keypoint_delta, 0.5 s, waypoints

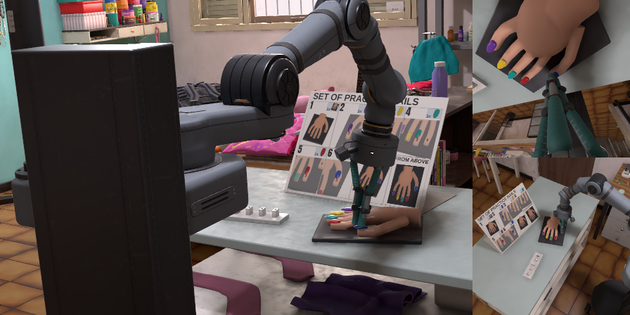R 239 528 1586, -20 98 4, 95 20 -25, 2. Base. Camera 577, -1 23 97, 100 7 0

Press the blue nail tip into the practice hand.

R499508499506502499497500501 B500500500
